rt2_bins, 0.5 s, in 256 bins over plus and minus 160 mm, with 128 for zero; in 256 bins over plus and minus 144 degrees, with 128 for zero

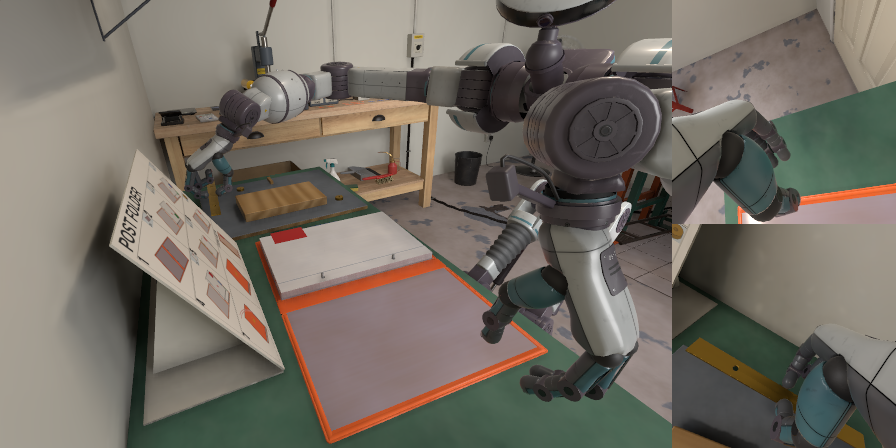R 837 -491 66, 1 0 -100, 98 -21 1, 7, tips 24 37 134, 27 75 136, 9 55 79. L 705 334 109, 10 -43 -90, 7 -90 44, 41, tips 22 -28 153, 30 -88 154, 6 -89 154. Base. Camera 1020 470 434, -46 -76 -46, -84 54 -5

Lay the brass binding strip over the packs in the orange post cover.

0 114 138 129 128 128 118 255 128 128 128 128 128 128 128 128 128 128 128 128 128 128 128 168 128 128 128 128 128 128 128 128 128 128 128 128
